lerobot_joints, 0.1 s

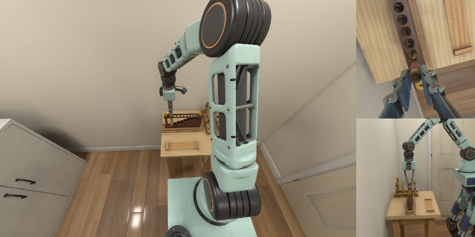R joints -2 33 20 101 -15 48 -59, 506 146 207, 1 0 -100, -100 3 -1, 19. Torso joints 411. Base. Camera -7 130 761, 62 -4 -78, -6 -100 0
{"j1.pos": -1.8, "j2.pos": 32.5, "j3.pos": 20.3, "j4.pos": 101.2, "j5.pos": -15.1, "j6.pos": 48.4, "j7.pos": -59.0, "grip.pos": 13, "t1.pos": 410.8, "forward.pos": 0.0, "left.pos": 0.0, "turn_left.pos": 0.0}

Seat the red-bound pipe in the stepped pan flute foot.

{"j1.pos": -2.3, "j2.pos": 34.1, "j3.pos": 19.8, "j4.pos": 101.6, "j5.pos": -15.8, "j6.pos": 46.6, "j7.pos": -58.5, "grip.pos": 8, "t1.pos": 410.2, "forward.pos": 0.0, "left.pos": 0.1, "turn_left.pos": 0.0}
